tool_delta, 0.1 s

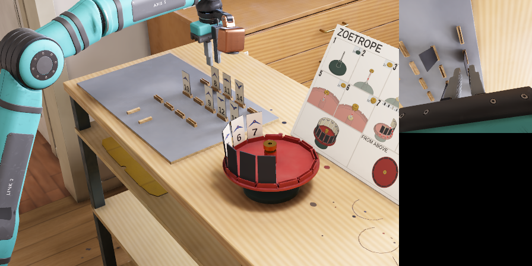R -22 781 1739, 0 100 0, 84 0 54, 16. Camera 888, -4 51 86, 100 8 0

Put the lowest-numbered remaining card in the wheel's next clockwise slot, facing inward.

R499500508500500500500
